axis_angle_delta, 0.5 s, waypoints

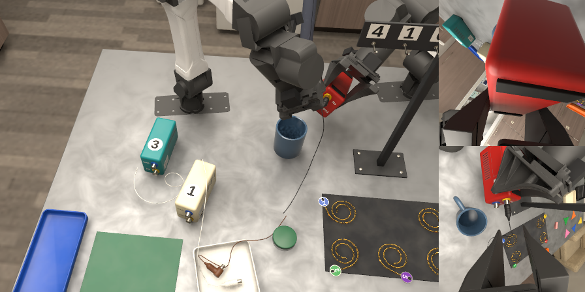R 228 -45 221, 0 59 -81, 18 80 58, 34. L 182 16 137, 48 -67 -57, 54 73 -42, 50. Camera 785 -270 850, -57 3 -82, 7 100 -1

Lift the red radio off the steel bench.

right position: -0.5 1.5 -1.7; rotation: -0.57 0.65 -0.50 5.1
left position: 0.0 0.0 0.1; rotation: -0.40 -0.91 -0.12 0.2; gripper: 4.0
